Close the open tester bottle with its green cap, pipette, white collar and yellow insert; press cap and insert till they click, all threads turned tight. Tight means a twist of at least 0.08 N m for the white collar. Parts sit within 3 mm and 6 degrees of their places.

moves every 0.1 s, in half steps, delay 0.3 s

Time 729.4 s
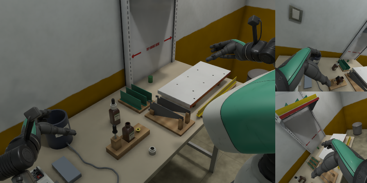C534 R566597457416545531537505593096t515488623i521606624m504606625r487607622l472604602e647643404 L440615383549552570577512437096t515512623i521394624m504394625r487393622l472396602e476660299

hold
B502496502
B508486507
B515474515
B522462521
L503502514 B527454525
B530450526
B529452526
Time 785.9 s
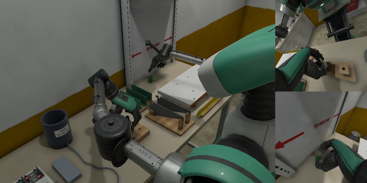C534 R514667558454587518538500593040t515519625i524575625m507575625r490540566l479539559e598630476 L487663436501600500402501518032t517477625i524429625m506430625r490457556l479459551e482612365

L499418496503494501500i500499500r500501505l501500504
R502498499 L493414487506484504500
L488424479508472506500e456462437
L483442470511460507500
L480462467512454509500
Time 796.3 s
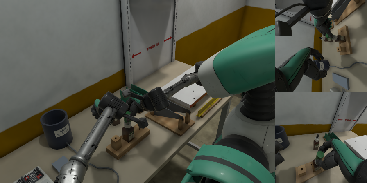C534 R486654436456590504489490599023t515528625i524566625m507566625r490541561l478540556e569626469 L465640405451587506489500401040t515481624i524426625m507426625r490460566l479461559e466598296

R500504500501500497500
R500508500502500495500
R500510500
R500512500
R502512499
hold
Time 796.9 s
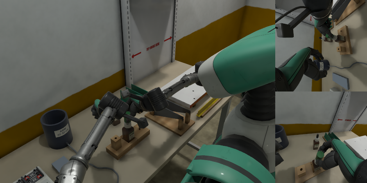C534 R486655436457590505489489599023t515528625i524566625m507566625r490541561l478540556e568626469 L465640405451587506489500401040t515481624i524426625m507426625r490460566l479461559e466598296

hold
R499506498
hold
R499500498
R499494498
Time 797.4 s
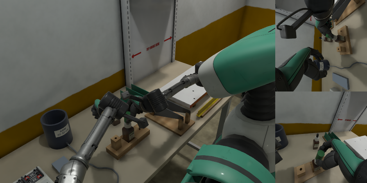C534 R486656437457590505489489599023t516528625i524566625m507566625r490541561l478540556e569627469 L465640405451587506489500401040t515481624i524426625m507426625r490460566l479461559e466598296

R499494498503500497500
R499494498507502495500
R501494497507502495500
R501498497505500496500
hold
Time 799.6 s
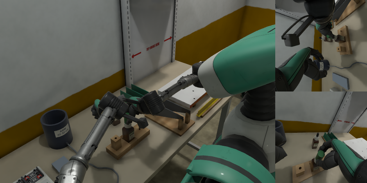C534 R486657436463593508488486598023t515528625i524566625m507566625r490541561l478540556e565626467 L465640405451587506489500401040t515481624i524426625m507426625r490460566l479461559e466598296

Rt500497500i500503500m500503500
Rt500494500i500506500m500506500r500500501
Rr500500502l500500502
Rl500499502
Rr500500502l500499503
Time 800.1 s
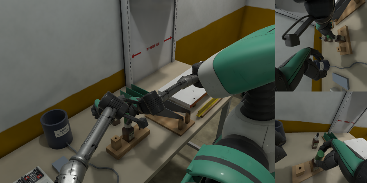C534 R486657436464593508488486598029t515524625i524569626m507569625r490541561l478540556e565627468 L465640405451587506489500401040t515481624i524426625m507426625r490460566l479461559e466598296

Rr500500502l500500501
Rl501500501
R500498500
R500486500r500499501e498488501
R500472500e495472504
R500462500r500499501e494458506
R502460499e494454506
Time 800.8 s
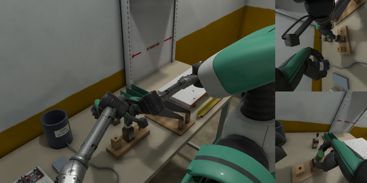C534 R486657436464593508488486598038t515520625i524573626m507573625r490541565l479539559e565626468 L465640405451587506489500401040t515481624i524426625m507426625r490460566l479461559e466598296

R500470494496500506500e500460506
R499484485490500512500e507472508
R500494477483498517500e514484510
R501502474479498518500e515500507
R500508483485498512500
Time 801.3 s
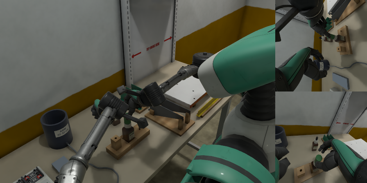C534 R486648435461592507489488599038t515520625i524573626m507573625r490540566l479539559e565617469 L465640405451587506489500401040t515481624i524426625m507426625r490460566l479461559e466598296

R497516492494500506500
R497520497497500503500
R497526497
R495532498m498501502
R493536498
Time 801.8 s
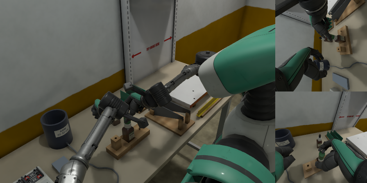C534 R485649431450586496489498599038t515520625i524573626m507573624r490540566l479539559e567616471 L465640405451587506489500401040t515481624i524426625m507426625r490460566l479461559e466598296

Rm498502504
hold
R496532495m497503506
Rm497504507
R496530495
R496522495m497505508
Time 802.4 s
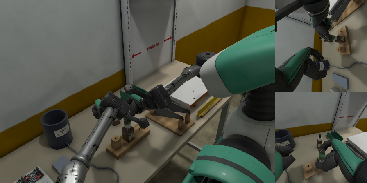C534 R485650431449586497489497599037t515520625i524573626m508572621r490540566l479539559e567617470 L466640405451587506489500401040t515481624i524426625m507426625r490460566l479461559e466598296

R495510498m496505507
R497490510m496505506
R501474525t500499500i500502500m497507504e521482512
R507466555t500493500i500507500m498512501e547476524
R518466579t500488500i500512500m502512497
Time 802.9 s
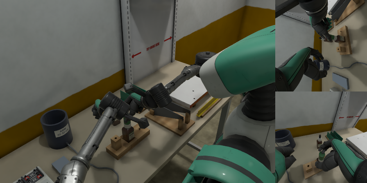C534 R485648431450586497489497599038t515520625i524573626m505573627r490540566l479539559e567617470 L466640405451587506489500401040t515481624i524426625m507426625r490460566l479461559e466598296

R522476586t500484500i500516500m503513496
R518484581t500487499m503508496
R513492559
R507496536
R503498514
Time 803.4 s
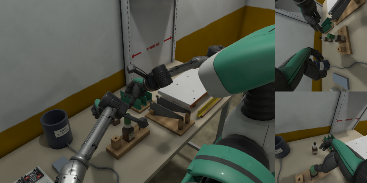C534 R488641448451587495488499599066t515507625i524587626m505589627r490540566l479539559e580613476 L465640405451587506489500401040t515481624i524426625m507426625r490460566l479461559e466598296

R501498504
hold
hold
hold
hold
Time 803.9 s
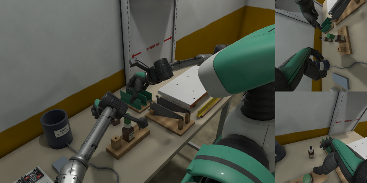C534 R490640455451587495488499599075t515502624i524591626m506592625r490540566l479539559e587613478 L465640405451587506489500401040t515481624i524426625m507426625r490460566l479461559e466598296

hold
hold
hold
hold
hold
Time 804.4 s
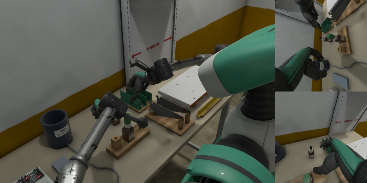C534 R490640455450587495488499599075t515502624i524591626m506592625r490540566l479539559e587613478 L465640405451587506489500401040t515481624i524426625m507426625r490460566l479461559e466598296

done
